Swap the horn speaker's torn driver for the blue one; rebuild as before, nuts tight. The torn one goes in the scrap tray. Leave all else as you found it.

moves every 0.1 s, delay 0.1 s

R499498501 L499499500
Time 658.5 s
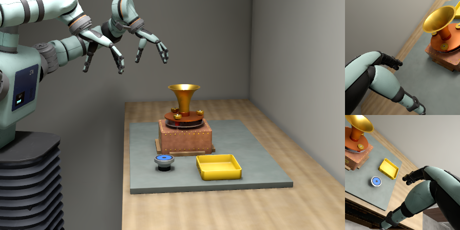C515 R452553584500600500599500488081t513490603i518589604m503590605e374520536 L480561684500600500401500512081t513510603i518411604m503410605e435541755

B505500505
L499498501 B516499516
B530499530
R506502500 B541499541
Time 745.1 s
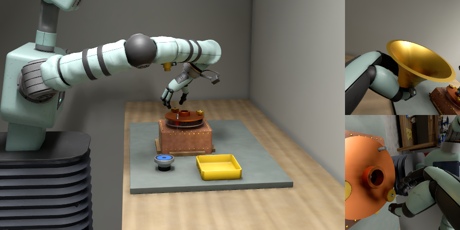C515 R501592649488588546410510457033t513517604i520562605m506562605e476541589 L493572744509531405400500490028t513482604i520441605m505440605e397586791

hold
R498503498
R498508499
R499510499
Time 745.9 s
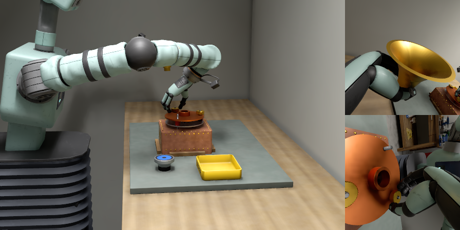C515 R500596649488588546410510457028t513519604i519560605m506558605e477543589 L492571744509531405400501490028t513482604i520441605m505440605e397586791

R501503500t500499500i501496500m500495500
R501503500501499499500m500495500
Ri501495500m500495500
R500503499501499499500m500499500
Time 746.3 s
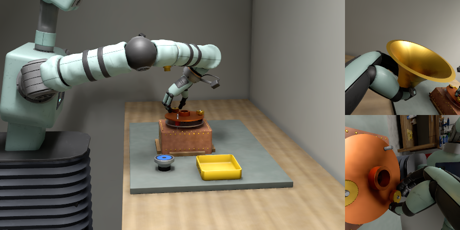C515 R500596649487588546411510456025t513518604i519558605m506554606e477543590 L493571744509531405400501490028t513482604i520441605m505440605e397586791

R500503499500499500500i501496500
R501503500500499500500i501495500
R501503500500498499500
Rt500501500i501501500m500498499
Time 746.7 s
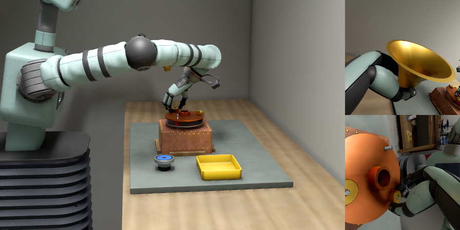C515 R500596649486588545412510454024t513518604i519554605m506554606e477543590 L493571744509531405400501490028t513482604i520441605m505440605e397586791

Rt502519496i500493498m499490496
R501503499501499499500t504535486i498484494m499483491
R501503499501498499500t506544476i497478490m498478487
R501502499500495499500
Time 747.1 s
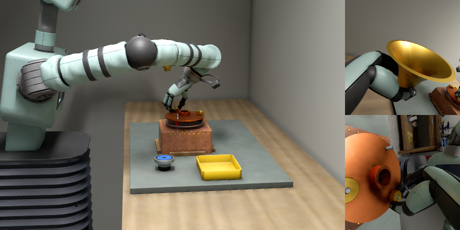C515 R500596649485588546412510453018t514522604i521552604m506551605e477543591 L493571744509531405400501490028t513482604i520441605m505440605e397586791

R501503499500491499500i496478491m497477487
R502503499501489500500t504543475i491483493
R502503499501488500500
R500502501500488499500i497479491m498476486
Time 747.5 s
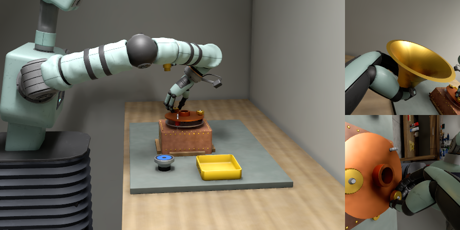C515 R501596649479588543420510441017t515523604i519552604m505552606e477541596 L493571744509531405400500490028t513482604i520441605m505440605e397586791

R500502501500488499500
R500502501500489500500t502541476i498477490m498476485
R500502501500489500500
R500502500500488499500
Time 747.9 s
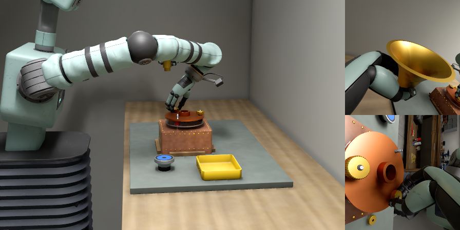C515 R501596649472588539431510428017t517524604i518554605m505552606e477540601 L493571744509531405400501490028t513482604i520441605m505440605e397586791

R500502500500488499500
R500503500500488500500t498540477i498475488
R500503500500488500500
R500503500500488500500
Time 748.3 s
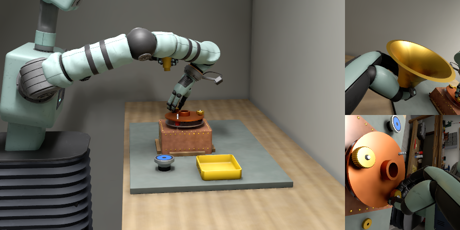C515 R501596649466588534444511418015t520524603i519554605m505551606e476538606 L493571744509531405400501490028t513482604i520441605m505440605e397586791

R500503500500488500500t495539478i497476489
R500503500500488500500
R500503500500488500500
R501503500500488500500t494539478m499478486
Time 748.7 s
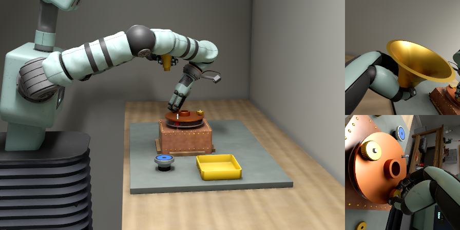C515 R500595649461588528459510410015t520524603i521554605m505549605e475536610 L492571744509531405400501490028t513482604i520441605m505440605e397586791

R501504500500488500500
R501504500500487500500t492539478
R501503500501487500500
R501503500501487500500
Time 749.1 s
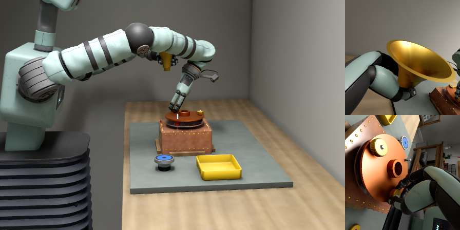C515 R500595649457588521474510404014t521525603i521554605m504548605e474534614 L492571744509531405400501490028t513482604i520441605m505440605e397586791

R501504500500488500500t490538477
R501504500500492499500
hold
hold
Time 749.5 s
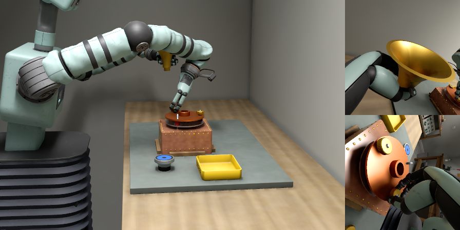C515 R501595649455588517483510402013t522526603i520555605m503548605e473534616 L492571744509531405400501490028t513482604i520441605m505440605e397586791

Rt493531486i497480492m501483490
Rt495511497i499493498m501494497
R500503499t500499500i500501500m500501500
Rt499499500i500502500m501502500
Rt499498500i500502500m500503500
Rt499498500i500503500m500504501
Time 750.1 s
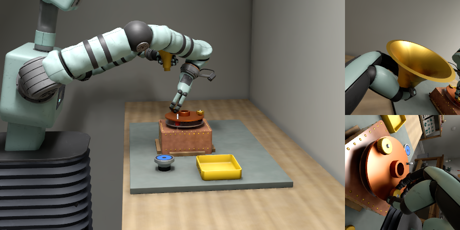C515 R501595649455588516484510402016t523524603i520556605m503548604e473533616 L493571744509531405400501490028t513482604i520441605m505440605e397586791

Rt497495500i500506500m500509501
Rt493491501i501509500m500516501
Rt493494501i501509500m501517501
Rt494497501i501510501m503510500
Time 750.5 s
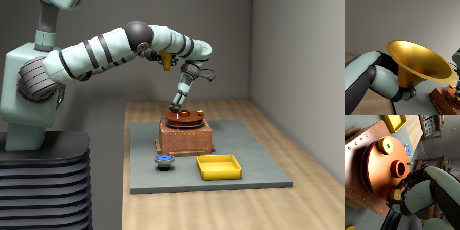C515 R501596650455588516485510402029t518517603i519558604m503560605e473534616 L493571744509531405400501490028t513482604i520441605m505440605e397586791

Ri502510501m502501500
Rt498501501i502511502m501497501
Rt498501500i502511502m500497500
Ri503512502m500498500
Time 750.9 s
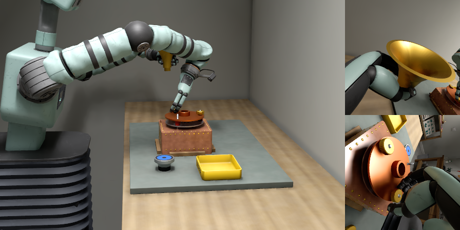C515 R501596650455588516485510402033t514516604i519560604m505564606e473533616 L493571744509531405400501490028t513482604i520441605m505440605e397586791

R499501498t499500500
Ri503512501
hold
Ri503511501
Ri503511501
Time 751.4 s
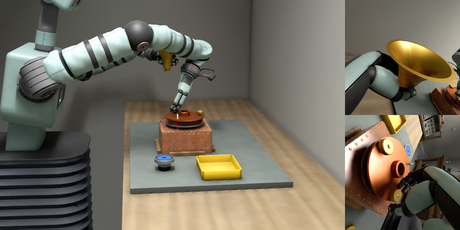C515 R501595650455588516485510402034t513516604i520563605m505562605e473533616 L493571744509531405400501490028t513482604i520441605m505440605e397586791

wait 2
R499496497
R499490497501502501500
R499490498500513503500i501501500
R498494498498524504500i498492499
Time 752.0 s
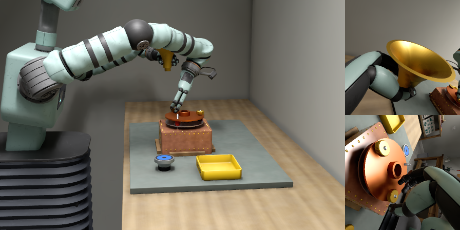C515 R501593649455587520476509403039t513516604i522573606m505562605e472532616 L493571744509531405400500490028t513482604i520441605m505440605e397586791

R497498497498532506500i498490499
R497499496499536507500
R498499495501538507500i499496500
R497500495501536507500 Lt501487497m500506498
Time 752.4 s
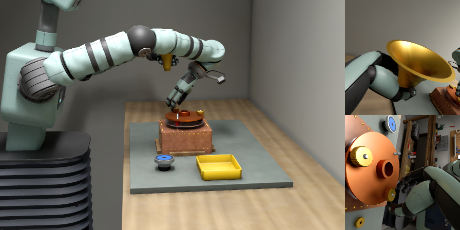C515 R501592649463584540430503429034t513516604i520563605m505562605e476538607 L493571744509531405400500490028t513482604i520441605m505440605e397586791

R497499497501522505500
R497499499501507502500
R497499500
hold
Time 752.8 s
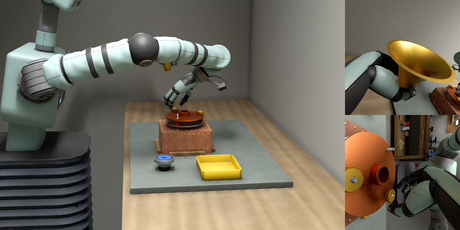C515 R501592649468582548417500444034t513516604i520562605m505562605e477541600 L493571744509531405400501490028t512482604i520441605m505440605e397586791

R498500499
R498504498
R498507499
R498508500
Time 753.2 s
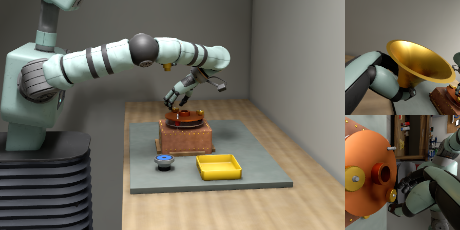C515 R501594649468582548417500444034t513516604i520562605m505562605e477542600 L493571744509531405400500490028t512482604i520441605m505440605e397586791

R497507500t500502500i500497500m500497500
R497504500t500505500i500495500m500495500
R498501499500499500500i500495500m500495500
Rt500505500i500495500m500495500
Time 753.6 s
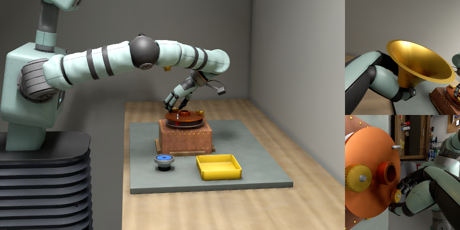C515 R501596649467582547418500443027t513520605i519559605m505558605e478543600 L493571744509531405400501490028t512482604i520441605m505440605e397586791

R500501499500499499500t500504500i501495500m500495500
R500501499500499499500t500499500i501494500m500495500
Rt500499500i501494500m500495500
R500501499500499499500i500493500m501500500
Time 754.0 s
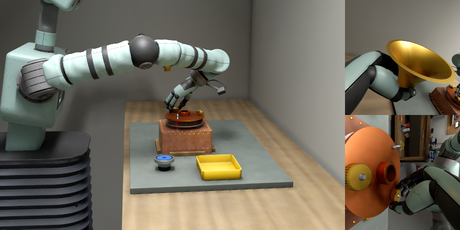C515 R500596649467582547418500442023t513520605i520556606m505553606e478543601 L493571744509531405400501490028t512482604i520441605m505440605e397586791

Rt501511498i500494498m500496498
R500502499500499500500t503529489i498485494m499488493
Rt505542478i497477490m499480489
R500501499501499499500t507543474i497476489m499480489
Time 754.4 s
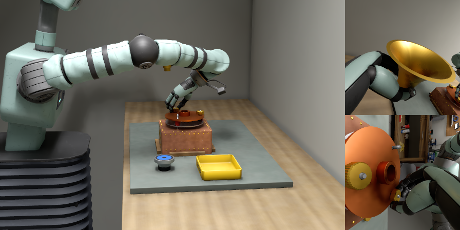C515 R501596650466582546419499441016t511524604i519555605m504550603e478543602 L493572744509531405400500490028t512482604i520441605m505440605e397586791

Rt508542475i497474488
R500500498500499499500m501484492
R501501497500498499500
R502502496500495499500i495473487m500488493
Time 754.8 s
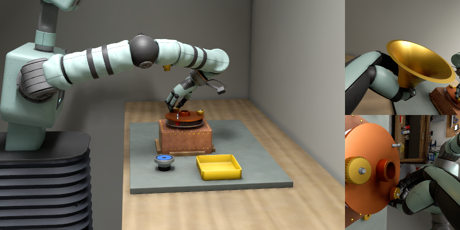C515 R500596650465582546420499439013t514525604i521555606m505545602e478543603 L492571744509531405400501490028t512482604i520441605m505440605e397586791

R502502496500491499500
R502502496500489499500
R501501497500488499500i496473488m502493496
R500501498500488498500t506539476i496474488m500498499
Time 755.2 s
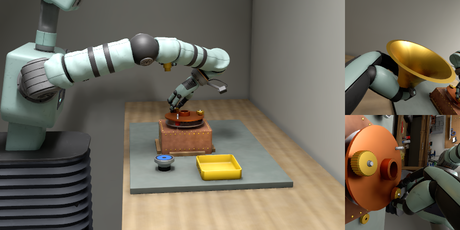C515 R501596650458582540430499429007t513526603i520557606m504535596e477542610 L493572744509531405400500490028t512482604i520441605m505440605e397586791

R499501497501488498500i496472487
R499501497501488499500t505537477i496470486
R501502497500488499500
R500502497500488499500
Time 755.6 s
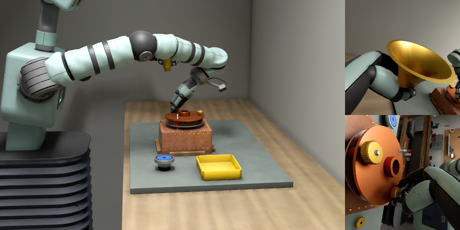C515 R501596650452582533443499418006t515527603i519558606m504534596e475540617 L493572744509531405400500490028t512482604i520441605m505440605e397586791

R499501497501488499500 Lt503487497
R499501497501488499500t503536479m500501501e493498520
R499501496500488499500
R499501497500487499500
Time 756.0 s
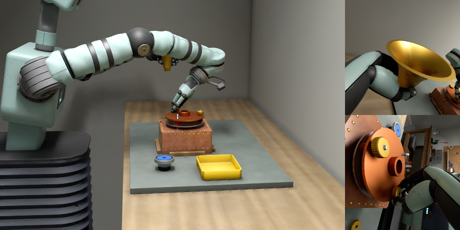C515 R501596650448582525457500410006t516528603i518559606m504534596e472539625 L493571744509531405400500490028t514482604i520441605m505441605e397586791

R499501497500487499500
R497501498500488500500
R496501498500488500500t501535479
R496501498500488499500
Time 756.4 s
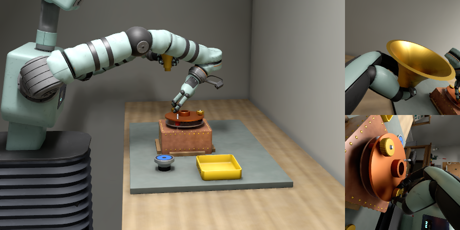C515 R502596650444582515473500404005t516528603i519558606m504535597e470538629 L493572744509531405400500490028t514482604i520441605m505441605e397586791

R496501498500488499500
R496501498500488500500
R496501498501488500500t503537476i498472488
R495500499501489500500 Lt500487497
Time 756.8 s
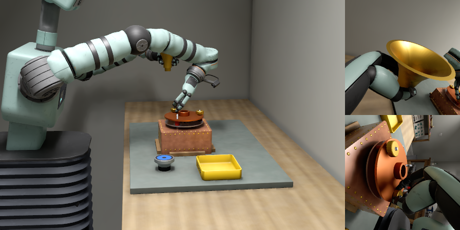C515 R502596650443582505491500400003t515530602i519555605m504535597e469537631 L493572744509531405400500490028t514482604i520441605m505441605e397586791

R494500499500490500500
R494500498500493500500t504534478
hold
Rt502532480
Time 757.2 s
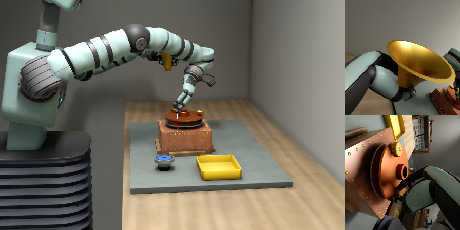C515 R502596651443582499501499400000t517533601i518557606m504535597e468536632 L493572744509531405400500490028t512482604i520441605m505440605e397586791

hold
Rt500529482i499474489
R494499496t499523488i500478492m500503502
R494497496t497517493i500482494m501506504
R495496496t496510497i499486496m501509505
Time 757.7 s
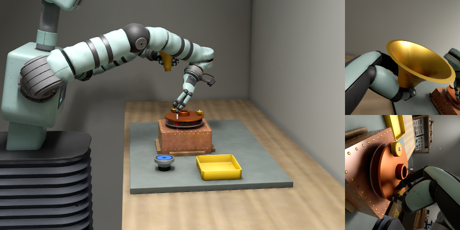C515 R502595650443582499501500400002t518532602i521555605m504537599e468536632 L493572744509531405400500490028t512482604i520441605m505440605e397586791

R495496497t494505499i498492498m501509504
R494495497t494501500i498495499m501510504
R494494497t496500500i499497499m500507503
Rt499501500i499499500m500499500
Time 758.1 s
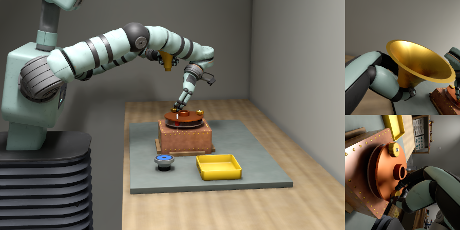C515 R502594650443582499501500400010t515528604i521555606m505546602e468535632 L493571744509531405400500490028t512482604i520441605m505440605e397586791

Rt502502499i500500499m500494497
Rt503500500i500501500m500495498
Rt502498500i500501500m500499499
Rt501497500i500502500m500502500
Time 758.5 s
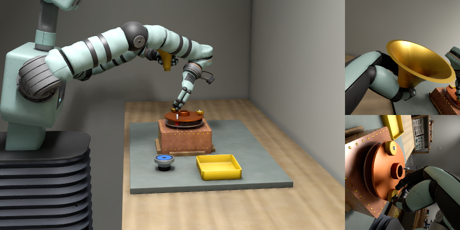C515 R501594650443582500501500400007t516529603i521557606m505541600e468535632 L493571744509531405400500490028t512482604i520441605m505440605e397586791

Rt501492500i500505499m500508501 Lt503487497
Rt499486501i499510499m500516503
Rt497486501i499507500m500516504
Rt497493501i499502500m500512503
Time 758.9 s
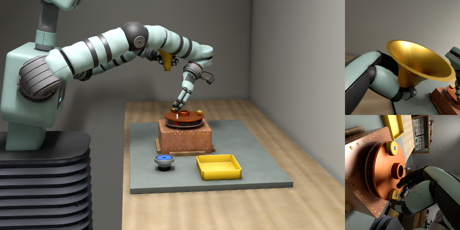C515 R501594650443582500501500400030t515518604i521565605m505555603e468535632 L493571744509531405400500490028t513482604i520441605m505441605e397586791

Rt498499501i500497501m500506502
Ri500497500m500503501
Rt499501500m500502501
hold
hold
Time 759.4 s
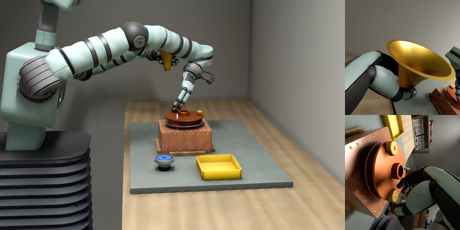C515 R501594650443582500501500400033t513516604i520562605m505562605e468535632 L493571744509531405400500490028t514482604i520441605m505441605e397586791

hold
hold
Lt500487497
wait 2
R497496497501508498500
R497493497502518496500
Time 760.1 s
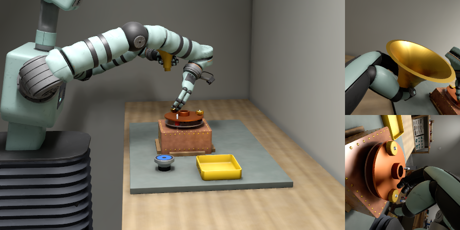C515 R501594650443582501499500400033t513516604i520562605m505562605e468534631 L493571744509531405400500490028t512482604i520441605m505440605e397586791

R497494495502528493500
R496497494501536491500e514500456
R495498494500540491500
R495498495499541491500
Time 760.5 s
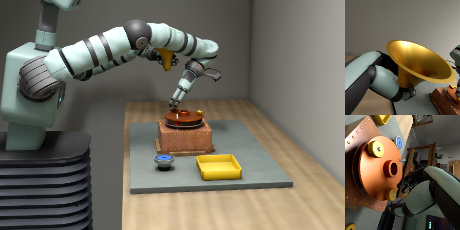C515 R501592650459588525455505411033t513516604i520562605m505562605e473533613 L493572744509531405400500490028t512482604i520441605m505440605e397586791

R495498497498541491500
R495498499497538493500
R496498499498524496500
hold
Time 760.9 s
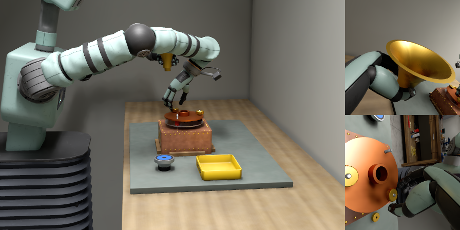C515 R501592649489592538415511449033t513516604i520562605m505562605e475535596 L493571744509531405400501490028t512482604i520441605m505440605e397586791

hold
hold
Lt503487497
R498498498500500500500
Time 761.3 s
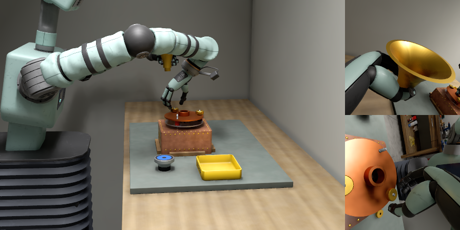C515 R501592650490592538413511451033t513516604i520562605m505562605e475535595 L493572744509531405400500490028t512482604i520441605m505440605e397586791

R498501498
R498506499
R498509499
R498509498
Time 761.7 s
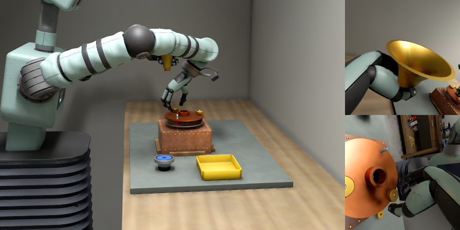C515 R500594649490592538413511451033t513516604i520562605m505562605e475536595 L493571744509531405400500490028t513482604i520441605m505441605e397586791

R498506498t500504500i500496500m500495500
hold
R499503499500499500500t500504500i500497501m500495500
Rt500504500i500497501m500495500
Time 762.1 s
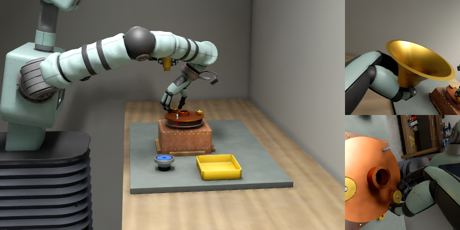C515 R500596649490592537413510451027t513519604i520559605m505558605e475537595 L492571744509531405400501490028t513482604i520441605m505441605e397586791

R501503500500499499500t500499500i500497501m500495500
Ri501496500m500495500
R500503500501499499500i501495500m500494500 Lt500487497
R501503500501498499500i501495500m500500499
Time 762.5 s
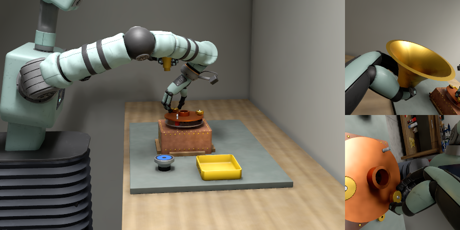C515 R500596649489592537414510450024t513518604i519556605m505553606e475536595 L493571744509531405400501490028t513482604i520441605m505441605e397586791

Ri500495500m500501499
Rt500509499i500497499m500494498
Rt502527492i499488496m499485494
R501503499501499500500t505541480i497480491m499478489
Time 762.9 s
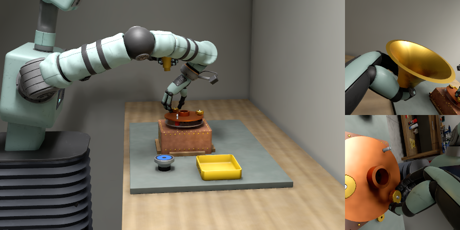C515 R500596649489592537415510449020t513520604i520554605m505552605e475537596 L492571744509531405400501490028t512482604i520441605m505440605e397586791

R501503499500498500500t506543475i497477489m499477486
R500502500500498499500t506543475i497476489m499476486
R500501500501497499500
R501502499501493499500
